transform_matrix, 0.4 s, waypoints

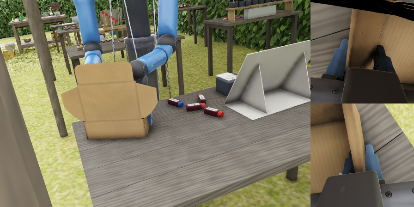R 496 -122 25, 40 0 -92, 2 -100 1, 13. L 482 97 30, 4 1 -100, 2 -100 -1, 44. Base. Camera 1475 330 536, -91 -16 -39, -13 99 -11
right matrix: 0.918 0.025 0.395 0.496 0.025 -1.000 0.005 -0.122 0.395 0.006 -0.919 0.025; gripper: 0.013
left matrix: 0.999 0.017 0.036 0.482 0.017 -1.000 0.006 0.097 0.036 -0.005 -0.999 0.030; gripper: 0.044
base: 0.000 0.000 0.000

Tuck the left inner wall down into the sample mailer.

right matrix: 0.908 0.030 0.419 0.497 0.027 -1.000 0.014 -0.120 0.419 -0.002 -0.908 0.025; gripper: 0.004
left matrix: 0.998 0.016 0.054 0.481 0.016 -1.000 -0.003 0.105 0.054 0.004 -0.999 0.020; gripper: 0.028
